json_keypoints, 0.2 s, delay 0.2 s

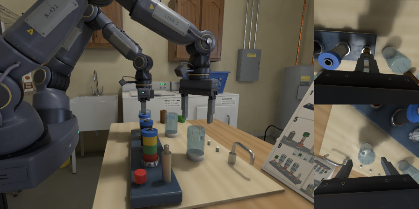R 577 -187 150, 0 0 -100, -52 85 0, 78. L 446 36 110, -1 0 -100, 15 99 0, 12. Base. Camera 315 -646 280, 27 95 -17, 96 -27 0
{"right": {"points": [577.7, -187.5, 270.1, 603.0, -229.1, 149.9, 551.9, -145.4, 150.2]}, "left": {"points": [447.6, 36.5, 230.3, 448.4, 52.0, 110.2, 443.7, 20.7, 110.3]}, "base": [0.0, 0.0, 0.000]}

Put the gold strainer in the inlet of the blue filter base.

{"right": {"points": [577.3, -187.5, 270.2, 602.6, -229.1, 150.1, 551.5, -145.4, 150.4]}, "left": {"points": [447.2, 36.4, 222.1, 447.3, 46.1, 102.1, 444.3, 26.3, 102.2]}}
